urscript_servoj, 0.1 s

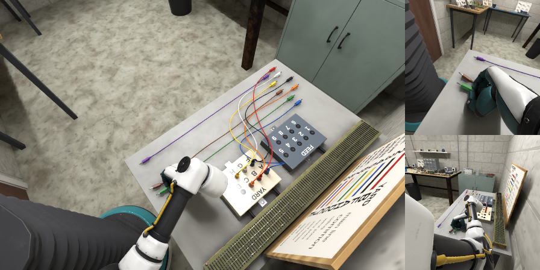R joints 15 26 84 71 -102 -48, 377 -259 -5, -41 21 -89, 44 90 1, 0, tips 19 37 105, 19 55 106, 6 43 72, -10 40 64, -21 39 58. Torso joints 428. Base. Camera 292 -471 694, 40 25 -88, 45 -89 -5
servoj([0.2618, 0.4561, 1.4701, 1.2476, -1.7846, -0.8409])
rq_move(255)
set_thumb([0.019, 0.037, 0.105])
set_index([0.019, 0.055, 0.106])
set_middle([0.006, 0.043, 0.072])
set_ring([-0.010, 0.040, 0.064])
set_little([-0.021, 0.039, 0.058])
set_torso([0.428])
set_base([0.000, 0.000, 0.0000])

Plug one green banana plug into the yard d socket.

servoj([0.2577, 0.4545, 1.4702, 1.2425, -1.7861, -0.8383])
set_thumb([0.019, 0.046, 0.100])
set_index([0.021, 0.045, 0.101])
set_middle([0.006, 0.043, 0.069])
set_ring([-0.010, 0.040, 0.061])
set_little([-0.020, 0.040, 0.056])
set_base([0.000, 0.000, -0.0002])
